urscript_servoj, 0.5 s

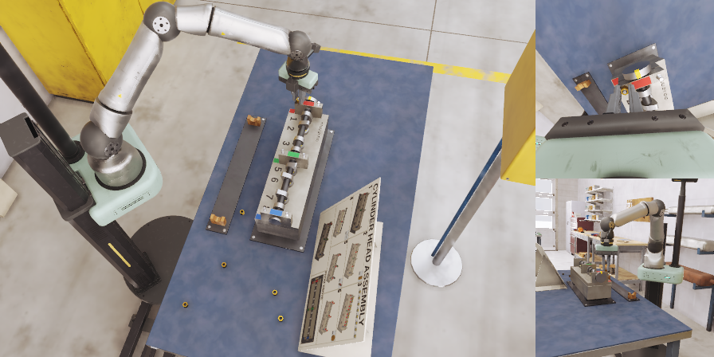R joints -11 46 -45 80 33 68 119, 615 -168 179, 0 0 -100, 40 -92 0, 12. Torso joints 574. Base. Camera 64 -971 1347, 23 46 -86, 83 -55 -7
servoj([-0.1908, 0.7946, -0.7914, 1.3914, 0.5756, 1.1939, 2.0729])
rq_move(227)
set_torso([0.574])
set_base([0.000, 0.000, 0.0000])

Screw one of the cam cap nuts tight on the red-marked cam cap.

servoj([-0.2003, 0.8020, -0.8099, 1.3908, 0.5894, 1.1992, 2.1636])
rq_move(192)
set_base([0.000, 0.000, -0.0004])
